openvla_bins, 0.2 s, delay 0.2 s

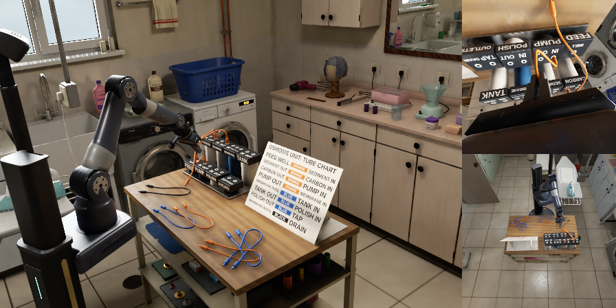R -157 -18 2044, 40 57 72, -77 -21 60, 5. Base. Camera 935, -6 -92 -37

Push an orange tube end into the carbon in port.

130 110 138 128 128 128 0 128 128 128
